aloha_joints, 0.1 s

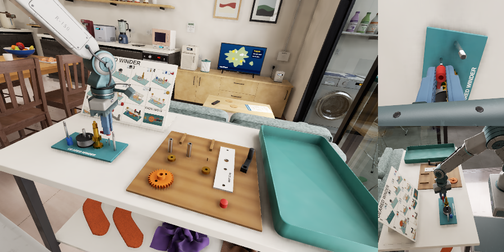R joints -50 38 -42 113 38 43 50, 503 135 76, 0 0 -100, -91 -42 0, 14. Torso joints 525. Camera 100 -329 406, 82 33 -46, 42 -90 10
[-0.867, 0.671, -0.733, 1.975, 0.655, 0.749, 0.873, 0.12, 0.525]

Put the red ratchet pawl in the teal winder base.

[-0.863, 0.676, -0.728, 1.976, 0.660, 0.744, 0.870, 0.06, 0.525]
